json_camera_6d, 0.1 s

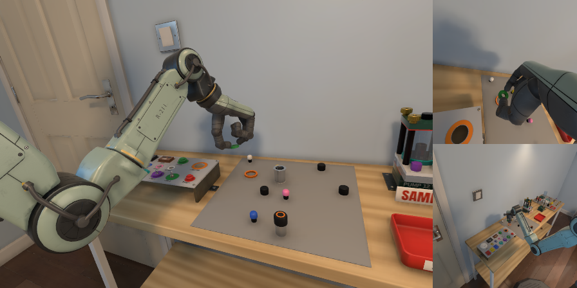R 54 9 654, 13 93 36, 86 -28 42, 10, tips 23 35 129, 24 74 131, 8 53 78, -13 51 69. Camera 333, -12 -93 -35
{"arm": {"position": [0.054, 0.009, 0.654], "rotation": [-0.493, -0.252, 0.833, 0.861, -0.282, 0.424], "gripper": 0.010, "thumb": [0.023, 0.035, 0.129], "index": [0.024, 0.074, 0.131], "middle": [0.008, 0.053, 0.078], "ring": [-0.013, 0.051, 0.069]}}

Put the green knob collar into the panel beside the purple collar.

{"arm": {"position": [0.018, 0.018, 0.644], "rotation": [-0.618, -0.208, 0.758, 0.777, -0.309, 0.549], "gripper": 0.000, "thumb": [0.023, 0.038, 0.128], "index": [0.025, 0.071, 0.129], "middle": [0.008, 0.053, 0.079], "ring": [-0.013, 0.050, 0.069]}}
